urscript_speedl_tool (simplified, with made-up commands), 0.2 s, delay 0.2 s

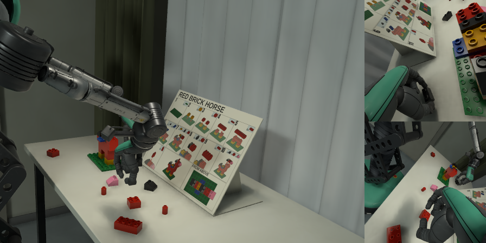R -121 433 931, -1 100 0, -54 -1 84, 11, tips 18 29 106, 17 66 107, 6 44 74, -10 40 66, -22 39 59. L -157 519 1416, -1 100 0, -83 -1 55, 21, tips 15 -22 124, 15 -71 125, 6 -44 75, -10 -40 66, -21 -39 60. Camera 537, 2 27 96, 100 -6 0

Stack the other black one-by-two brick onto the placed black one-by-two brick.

right: speedl(in_tool([0.000, 0.000, 0.000, 0.00, 0.00, 0.00]), a=5)
right: rq_move(225)
right: set_thumb([0.000, 0.000, 0.000])
right: set_index([0.000, 0.000, 0.000])
right: set_middle([0.000, 0.000, 0.000])
right: set_ring([0.000, 0.000, 0.000])
right: set_little([0.000, 0.000, 0.000])
left: speedl(in_tool([0.000, 0.000, 0.000, 0.00, 0.00, 0.00]), a=5)
left: rq_move(250)
left: set_thumb([0.000, 0.000, 0.000])
left: set_index([0.000, -0.002, -0.004])
left: set_middle([0.000, 0.000, 0.000])
left: set_ring([0.000, 0.000, 0.000])
left: set_little([0.000, 0.000, 0.000])
